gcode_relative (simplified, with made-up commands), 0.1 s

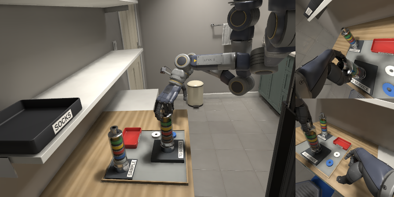R 374 -267 180, -9 41 -91, 98 21 0, 44, tips 15 7 125, 16 87 126, 6 44 74, -10 40 66, -21 39 60. L 423 -28 213, 0 -1 -100, -66 -75 1, 52, tips 15 -14 124, 24 -81 125, 6 -80 125, -10 -42 56, -22 -42 51. Base. Camera 346 735 632, 18 -90 -40, -98 -15 -10

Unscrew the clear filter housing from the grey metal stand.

T1 G91 G1 X0.2 Y-0.4 Z-0.2
T2 G91 G1 X0.2 Y-0.4 Z0.0 A0.4 B0.2 C12.0 S36.9
